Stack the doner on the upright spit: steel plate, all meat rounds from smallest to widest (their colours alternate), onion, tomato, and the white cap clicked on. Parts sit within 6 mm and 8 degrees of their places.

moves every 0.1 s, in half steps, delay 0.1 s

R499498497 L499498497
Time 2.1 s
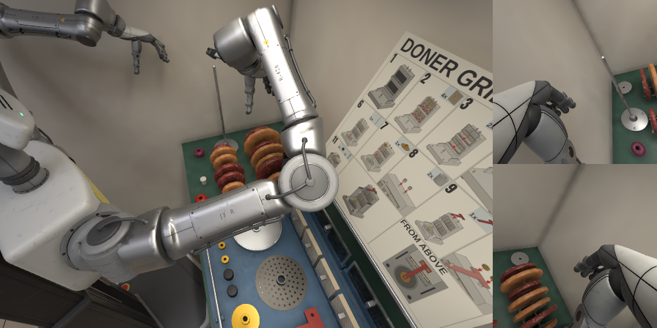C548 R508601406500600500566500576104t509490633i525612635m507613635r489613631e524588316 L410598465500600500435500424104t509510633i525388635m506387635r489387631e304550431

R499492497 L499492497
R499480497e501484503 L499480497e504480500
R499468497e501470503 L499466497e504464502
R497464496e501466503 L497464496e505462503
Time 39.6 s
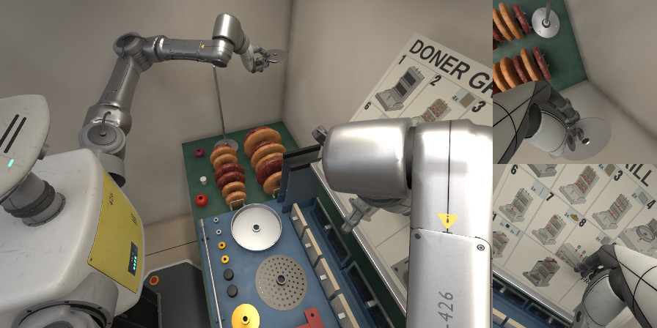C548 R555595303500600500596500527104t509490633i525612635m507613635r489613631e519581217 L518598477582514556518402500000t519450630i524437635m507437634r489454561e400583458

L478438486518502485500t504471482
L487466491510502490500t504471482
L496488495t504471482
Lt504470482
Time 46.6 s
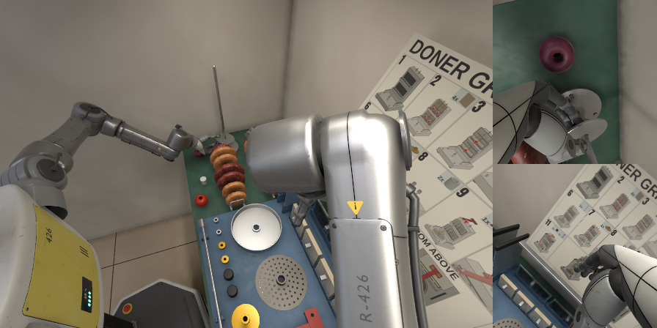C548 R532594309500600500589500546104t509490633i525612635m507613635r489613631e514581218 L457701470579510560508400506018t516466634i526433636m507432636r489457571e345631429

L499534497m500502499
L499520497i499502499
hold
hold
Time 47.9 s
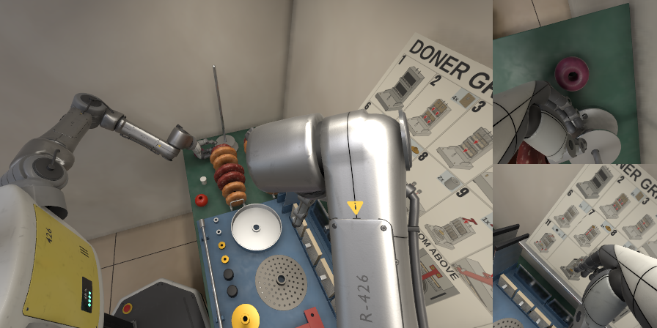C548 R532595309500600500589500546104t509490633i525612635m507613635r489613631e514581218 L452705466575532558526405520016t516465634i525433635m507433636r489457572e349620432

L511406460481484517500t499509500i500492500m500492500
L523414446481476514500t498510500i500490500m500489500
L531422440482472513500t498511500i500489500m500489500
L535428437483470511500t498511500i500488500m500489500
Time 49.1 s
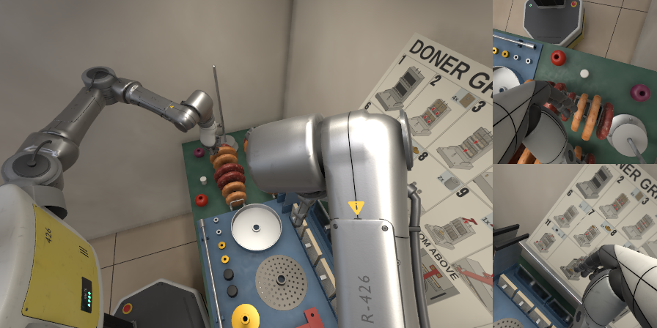C548 R532594309500600500589500546104t509490633i525612635m507613635r489613631e514581218 L464664434526567569518426565088t510501634i525396636m507397636r489457572e375600434

L525490475489466503500i500494499
L525492480488468505500
L524492481486470504500
L520494484486472504500
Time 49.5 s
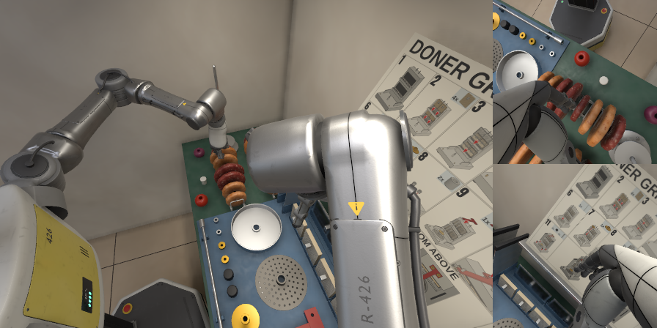C548 R532595309500600500589500546104t509490633i525612635m507613635r489613631e514581218 L469662428506573568503432573104t509510633i525389635m507387636r489457572e387601433

L518494487489478503500
L511494492493488501500
L502496496498496499500
hold
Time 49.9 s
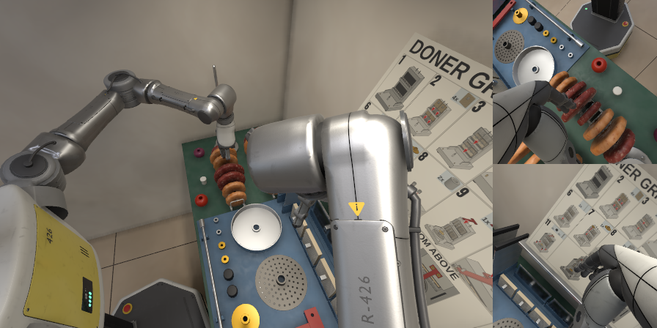C548 R532595309500600500589500546104t509490633i525612635m507613635r489613631e514581218 L473662425493578562492438578104t509510633i525390636m507387636r489457572e393602432

hold
L498498499500500500500
hold
Li500497499
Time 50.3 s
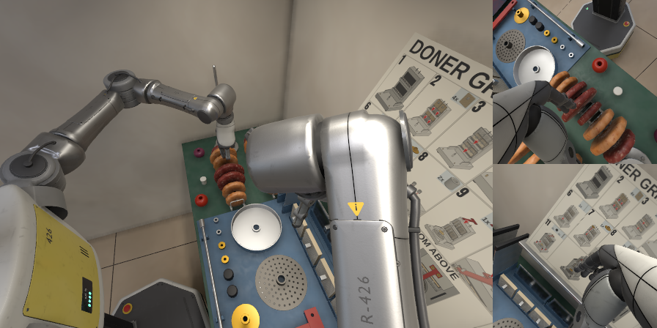C548 R532594309500600500589500546104t509490633i525612635m507613635r489613631e514581218 L472662425493578562492438578104t509510633i525390636m507387636r489457572e392602432

Lt499506498i500489496m500496498r500500503
Lt498516492i500481490m499487492r499494522
Lt497524486i500473481m499479485r497461547
Lt498523484i499478482m499479483r494416540
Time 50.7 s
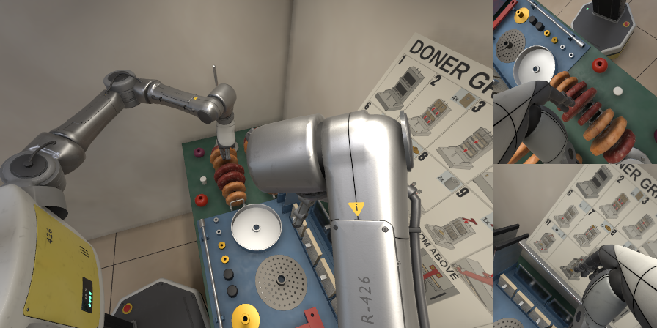C548 R532595309500600500589500546104t509490633i525612635m507613635r489613631e514581218 L473662425493578562492438578104t508516631i525381632m507383633r489457577e392602432

Lt499515488i499489487m500482484r498408515
Li500493491m500489490r502441494
Lr505480491
Lr503491494
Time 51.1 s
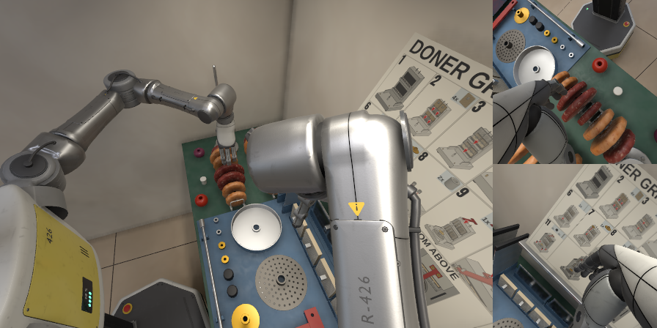C548 R532595309500600500589500546104t509490633i525612635m507613635r489613631e514581218 L473662425493578562492438578104t506538616i524361615m506359614r486365614e392602432

L499500490499496497500t500498501i500504504m500503503r501499502
L500504470497488494500t501494504i500509508m500507507r500504506
L501508453492480489500t501492508i500512511m500510510r500511510
L501512441490474485500t501489510i500512510m500511510r500512509
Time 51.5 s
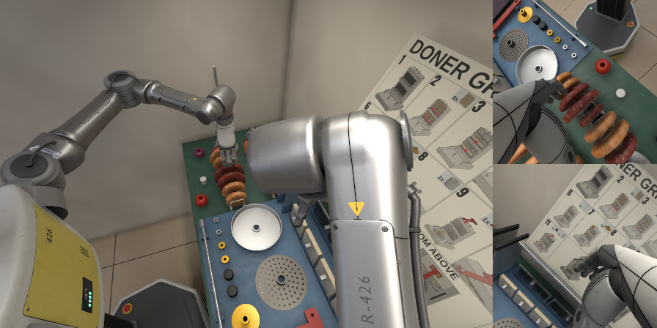C548 R532595309500600500589500546104t509490633i525612635m507613635r489613631e514581218 L473662423492579561487439578104t506537616i525362616m506360615r489362614e392603432

L502512439489470483500t501488508i500511509m500512509r500512508
L501512444487468482500t501488505i500511508m500512508r500511508
L503512449487470482500t501491504i500511508m500512508r500511508
L502512455486470483500t501494502i500512507m500511507r500511506
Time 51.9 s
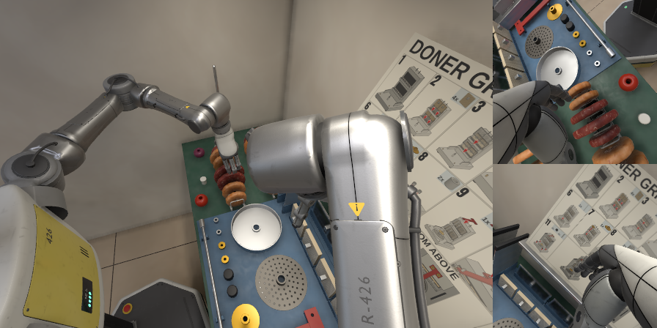C548 R532595309500600500589500546104t509490633i525612635m507613635r489613631e514581218 L473665410490585552463448577104t507524626i525376628m506374627r489377625e389606432

L503510461487468482500i500507504m500511506r500505503
L504512463489468483500t500497501i500507503m500505503r500505502
L502512467489470483500t501495503i500504501m500505501r500503501
L502510471487470482500t501492505e480514503
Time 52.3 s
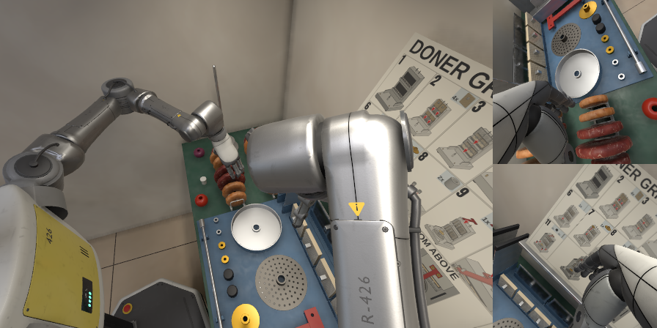C548 R532595309500600500589500546104t509490633i525612635m507613635r489613631e514581218 L474669401490590542439461569104t508517629i525386634m506387635r489386631e386610433

L502508476487468482500t501495503e481520501
L503508479489468483500t501495502e481524501
L503510481489470483500e482530499
L502510483489470483500
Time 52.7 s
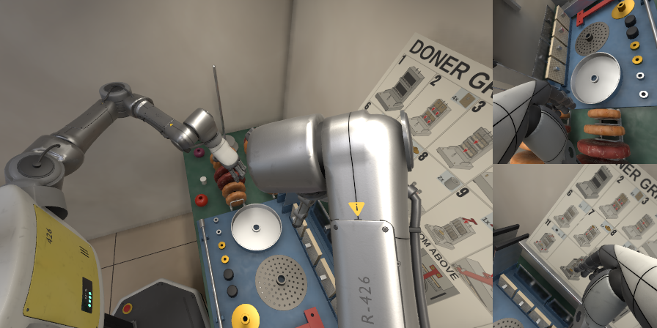C548 R532594309500600500589500546104t509490633i525612635m507613635r489613631e514581218 L475671395493595532420476555104t509510633i525389635m506389635r489388631e381614433

L502510483487470482500
L503510486489468483500
L503510486489468483500
L502512485489468483500
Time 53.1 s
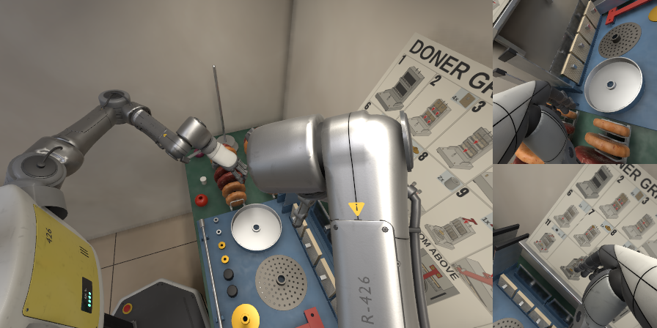C548 R532595309500600500589500546104t509490633i525612635m507613635r489613631e514581218 L477673392500598522407491536103t509509633i525389635m506389635r489388632e377622433

L502512485489470483500
L502514485489470483500
L502516485489468483500
L502518483489468483500
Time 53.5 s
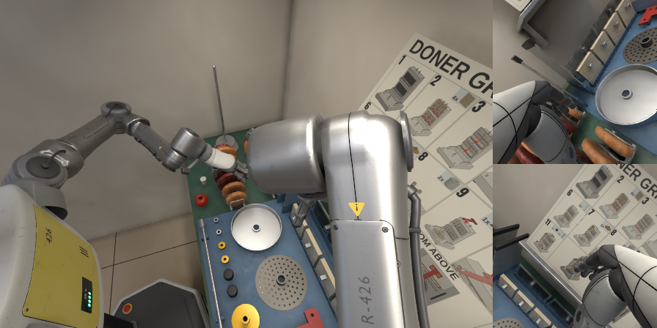C548 R532595309500600500589500546104t509490633i525612635m507613635r489613631e514581218 L478676388508599514401506513103t509509633i525389635m506389635r489388632e373633431

L502520483489468483500
L502522485489470483500
L502524485491472484500
L501524487492474486500
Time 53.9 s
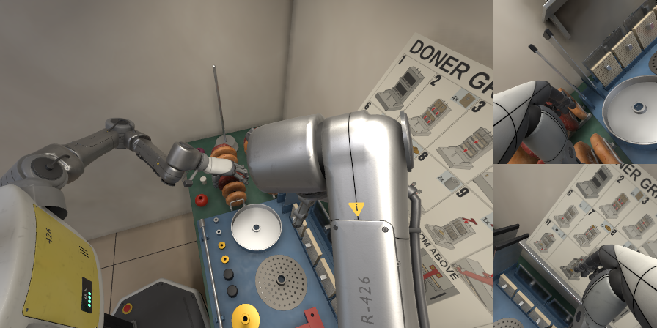C548 R532595309500600500589500546104t509490633i525612635m507613635r489613631e514581218 L479681385518598508403519488103t509509633i525389635m506389635r489388632e371648425

L500518491494482490500
L500508496498492495500
hold
hold
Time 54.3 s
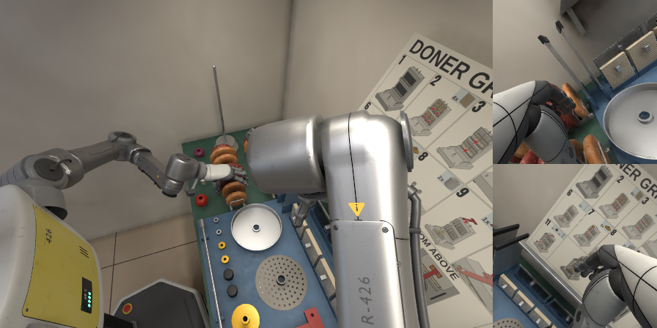C548 R532595309500600500589500546104t509490633i525612635m507613635r489613631e514581218 L480685383525597507407526473103t509509633i525389635m506389635r489388632e369658420

hold
hold
hold
L500500500
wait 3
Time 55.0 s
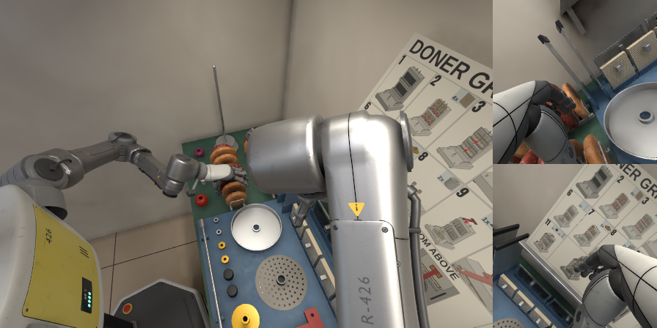C548 R532595309500600500589500546104t509490633i525612635m507613635r489613631e514581218 L480685383525597507407526474103t509509633i525389635m506389635r489388632e369658420

L498522499
L502546501
L504560500e494526483
L504568502e492528482
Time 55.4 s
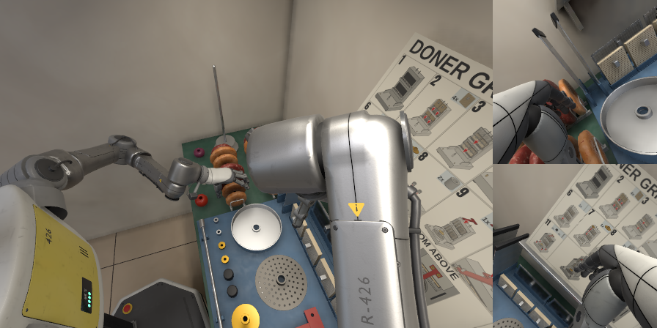C548 R532595309500600500589500546104t509490633i525612635m507613635r489613631e514581218 L480692384525597507407525474103t509509633i525389635m506389635r489388632e368661418

L502562501e493528480
L503552499e495526481
L503542499e498520483
L502534501e498516487
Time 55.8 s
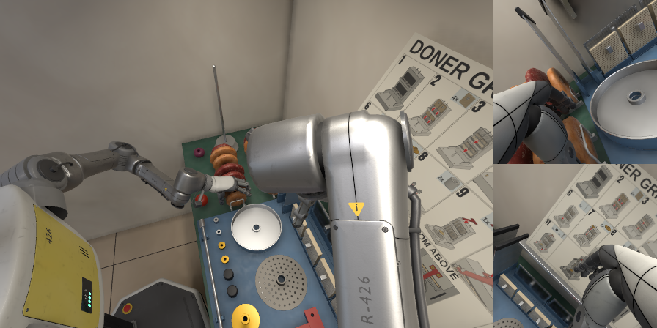C548 R532594309500600500589500546104t509490633i525612635m507613635r489613631e514581219 L481705384524597507407525474103t509509633i525389635m506389635r489388632e366666414

L500516500e501508494
L498504499
hold
Lt500498500i500503500m500502500r500501500
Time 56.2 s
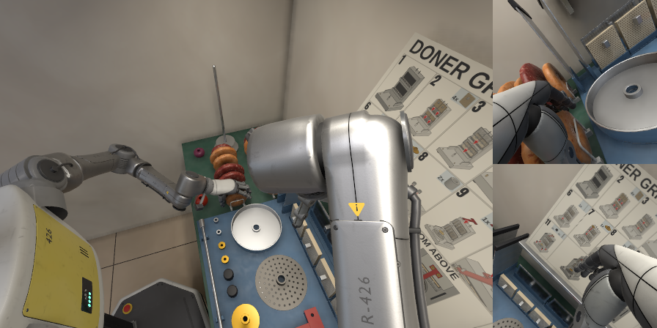C548 R532595309500600500589500546104t509490633i525612635m507613635r489613631e514581218 L482708384525597507407525474103t509509633i525389635m506389635r489388632e366668413

Lt501494500i500507500m500506500r500505500
Lt501491500i500509500m500509500r500508500
Lt502490500i500510500m500511500r500510500
Lt502490500i500510500m500501500r500511500
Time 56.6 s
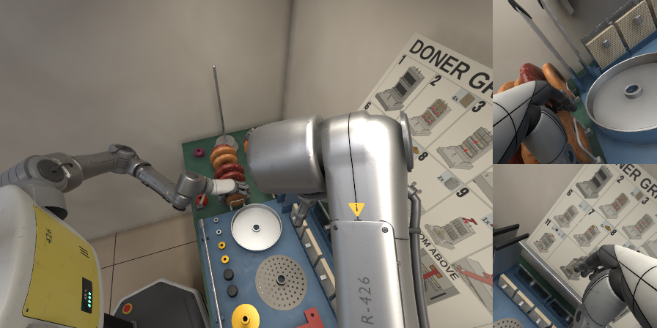C548 R532595309500600500589500546104t509490633i525612635m507613635r489613631e514581219 L482708384525597507407526474088t510501634i525398635m506395635r489395631e366668413

Lt502490500i500511500r500511500
Lt500499500i500506500r500510500
Lt500498500i500501500m500501500r500503500
Lt500491500i500503500m500505500
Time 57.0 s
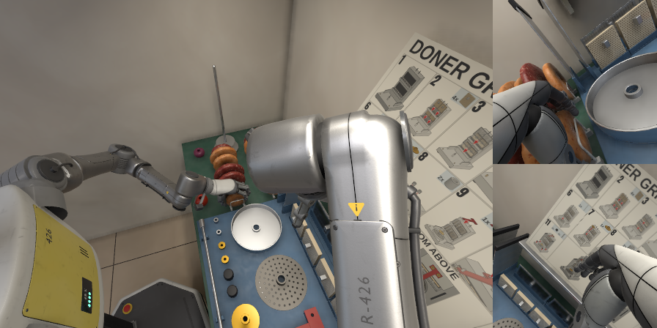C548 R532595309500600500589500546104t509490633i525612635m507613635r489613631e514581219 L481708384525597507407526474079t511496634i525408635m506394635r489408631e366668413

Lt501481500i500507500m500507500
Lt501475499i499511500m500508500
Lt501477499m500509500
Lt501477498i499511499m500512500r500502500
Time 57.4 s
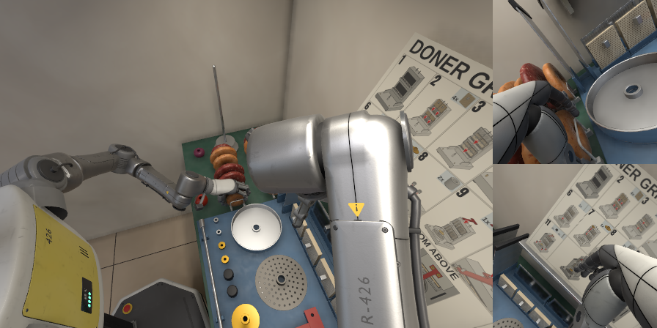C548 R532595309500600500589500546104t509490633i525612635m507613635r489613631e514581219 L481708384524597507407525474074t512492634i525410635m506395635r489407631e366668413

Lt501478498m500513500
Lt500479498
L500494500t500479498
L498468499t500479498
L498438499t500479498m501513500
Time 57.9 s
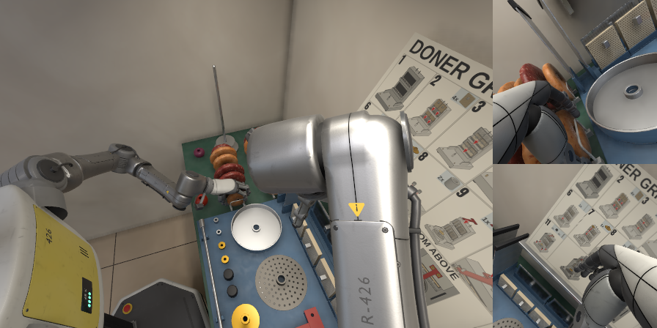C548 R532595309500600500589500546104t509490633i525612635m507613635r489613631e514581219 L482707384524597507407525474070t512490634i526414635m506394635r489408631e366668413

L499410497t500479498i499506499m501517499r500503500
L498396499t500480498i500504500m501519499r500504500e526452532
L499392511496496495500t500480498e516444536
L499396527489494491500t500480498
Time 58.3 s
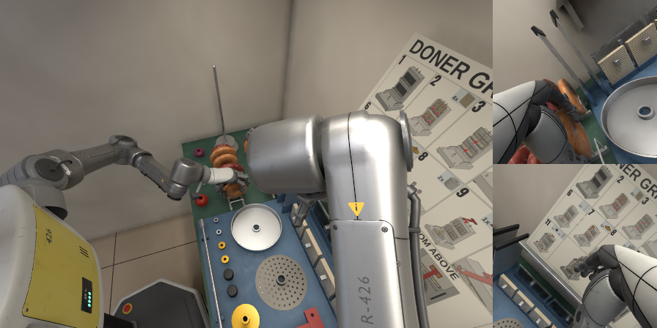C548 R532594309500600500589500546104t509490633i525612635m507613635r489613631e514581218 L482688384525597506407526473064t512489634i524423634m507393635r489411631e369661418

L499406547483490486500t499481498m500516500
L497414563477488480500t499483498i500499500m500514500
L496420569473486478500t499484499i500498500
L495420571474484477500t499486499
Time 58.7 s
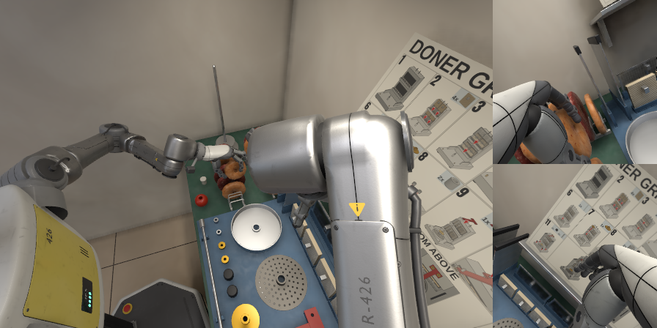C548 R532595309500600500589500546104t509490633i525612635m507613635r489613631e514581218 L482668395536593494413531462064t512489634i524423635m507393635r489412632e364650424

L494420570476484478500t499487499i500498500
L492420569475486479500t499485498m500517499e461470508
L492420569473486478500t499484498i499500500e464472507
L490422568474484477500t499483498i500501500e469478503
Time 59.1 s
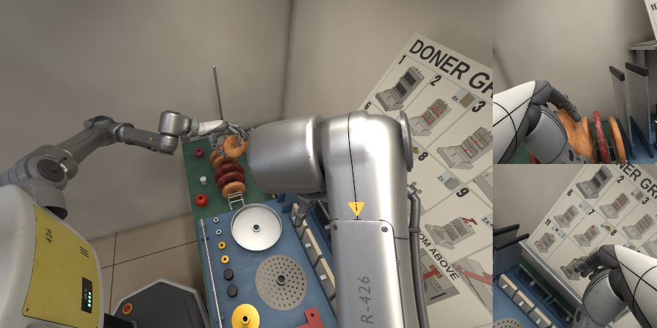C548 R532595309500600500589500546104t509490633i525612635m507613635r489613631e514581218 L482651410551584481423535446066t512489634i524421635m507394635r489412632e354643427

L487420566476484478500t499482499e472484501
L484420566476484478500t499482499m500517500e475486500
L482422566473486478500t499483499m500516500e478490499
L479420566473486478500t499483498e485492498
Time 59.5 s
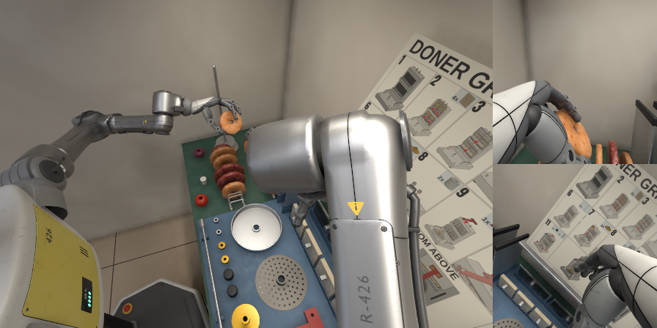C548 R532595309500600500589500546104t509490633i525612635m507613635r489613631e514581218 L480633425567569472436534431065t512489634i524422635m507394635r489412632e346638427

L476420564475484479500t499483498e485494498
L474420563476484478500t499482498e489494499
L472420562476484478500t499483498e491496500
L469420560475486479500t499483499e496496500
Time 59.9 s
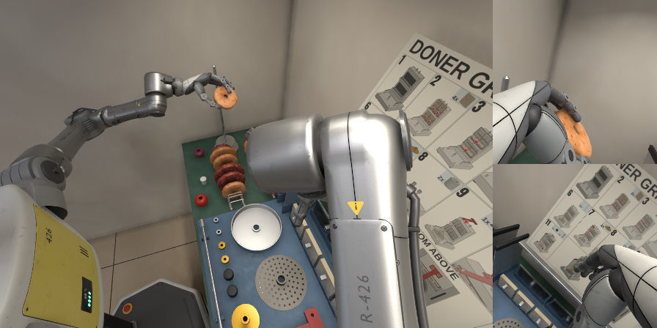C548 R532594309500600500589500546104t509490633i525612635m507613635r489613631e514581218 L476616439580551468449528419065t512489634i524422635m507394635r489412632e342635427

L468424562475486479500t499483499
L470430563475484479500t499484499
L469442565475484479500t499483498
L470450566474484477500t499483498m500517500
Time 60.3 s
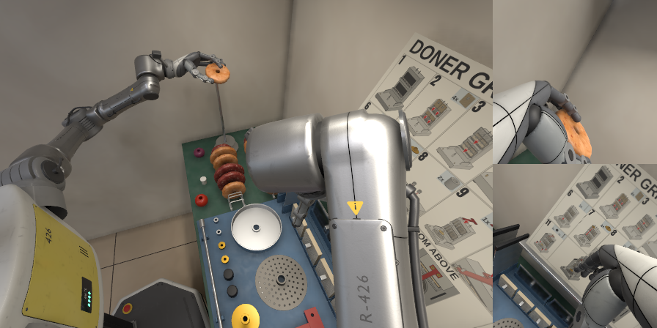C548 R532594309500600500589500546104t509490633i525612635m507613635r489613631e514581218 L469600454590532469462518409065t512489634i524422635m507394635r489412632e340635427

L473468570474484477500t499482498
L477488570475486479500t499483498e521530495
L485510560480488482500t499483498e520534493
L490522547484490487500t499483498
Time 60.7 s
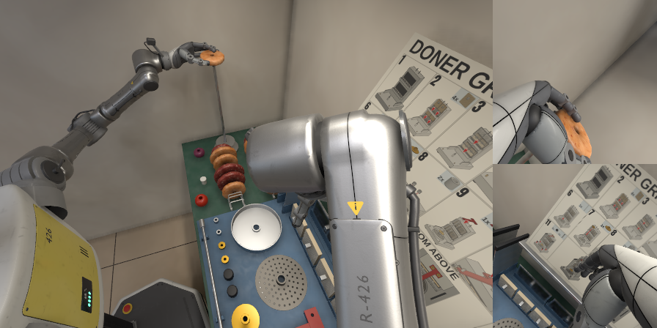C548 R532595309500600500589500546104t509490633i525612635m507613635r489613631e514581218 L464594470596512474474504404065t512489634i524422635m507393635r489412632e343640426

L495518525490494492500t498484498
Lt498484499m500516500
Lt498485499i500499500
Lt498485499m500517500
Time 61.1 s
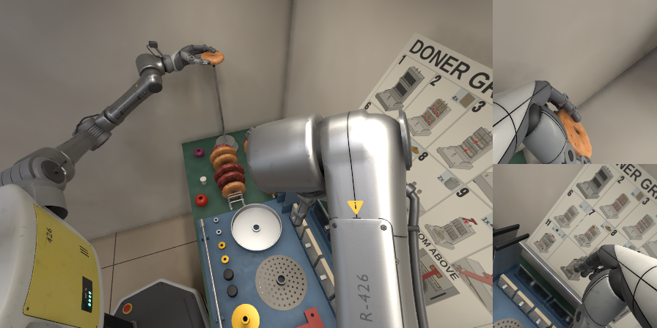C548 R532595309500600500589500546104t509490633i525612635m507613635r489613631e514581218 L464597475597505477477500403065t512489634i524422635m507393635r489412632e345645424

Lt498484498
Lt498482498i500501500
Lt499481498m500517499
Lt498481498
Lt498482498
Lt498482498
Lt498483498m500516500
Lt498483498i500499500m500515500
L498500495t498484499
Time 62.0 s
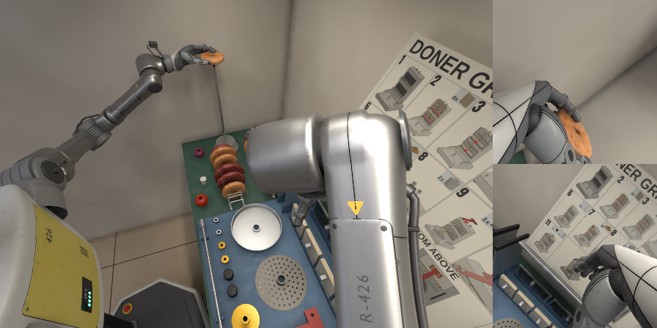C548 R532595309500600500589500546104t509490633i525612635m507613635r489613631e514581218 L464597475597506477477500403065t512489634i524423634m507394635r489412632e345645424

L500504491t498485498m500516499
L500512491t498485498m500517499
L499522493t498484498
L500528496t498483499
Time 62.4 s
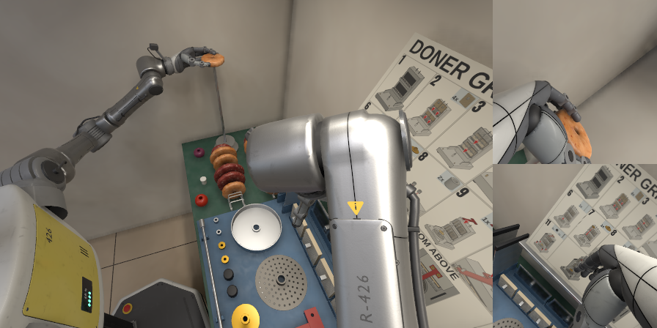C548 R532595309500600500589500546104t509490633i525612635m507613635r489613631e514581218 L464600474597506477477500403066t512490634i524422635m507394635r489412632e345646424

L499528497t498483499m500515500
L499538497502500501500t498484499
L499560497t498484499
L499580497501500503500t498483498
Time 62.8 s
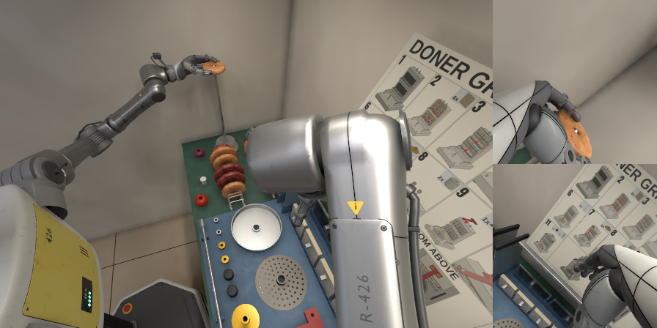C548 R532594309500600500589500546104t509490633i525612635m507613635r489613631e514581218 L464608474597506477477500403066t512490634i524422635m507394635r489412632e344651421

L499594497500500504500t498482498m500516499
L499598497502500505500t498482498i500501500
L500600496t498482498
L500600496503500504500t497483498m501516500e494534474
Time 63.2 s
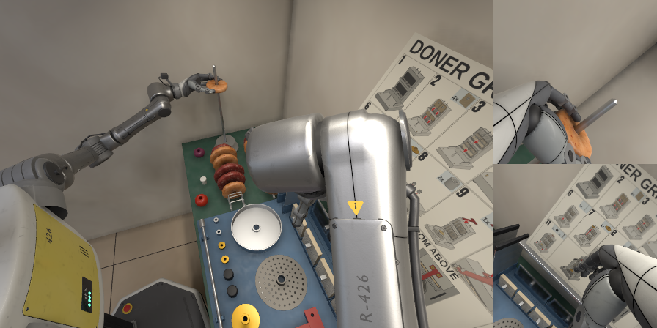C548 R532595309500600500589500546104t509490633i525612635m507613635r489613631e514581218 L464630475597510477477500403065t512489634i524422635m507394635r489412632e343660415

L499602497502500505500t497484498
L499598497502500505500t497484499i500499500m501514500
L499598497500500504500t497485499m500515500
L499600497500500504500t497485499m500516500
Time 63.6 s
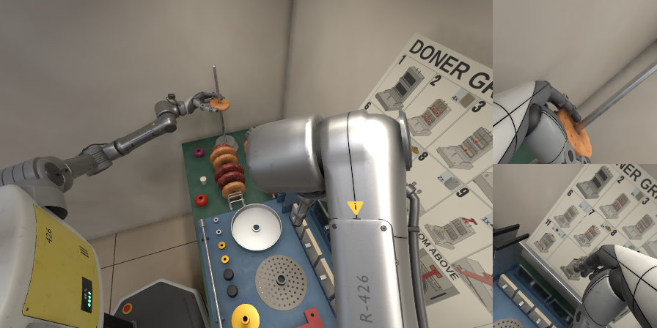C548 R532594309500600500589500546104t509490633i525612635m507613635r489613631e514581218 L464652474597513477477501403065t512489634i524422635m507394635r489412632e341667410

L499600497502500505500t497484498
L499600497502498505500t497483498m500517500
L499600497502498505500t497482498i500501500
L499596497502500505500t497482498
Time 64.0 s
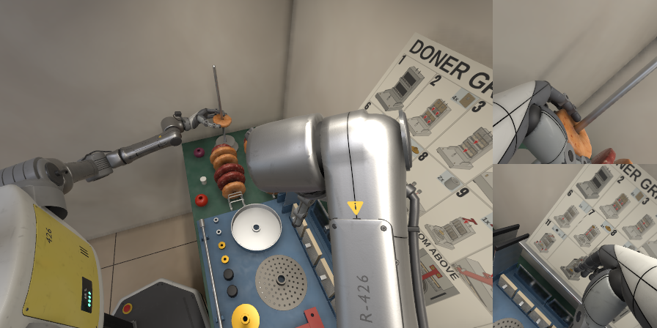C548 R532595309500600500589500546104t509490633i525612635m507613635r489613631e514581218 L464675474596516478478500403065t512489634i524422635m507394635r489412632e341672406

L499588497t497482498
L499574497501500503500t497483498
L499558497t497483498
L498538499t499491499m500509500
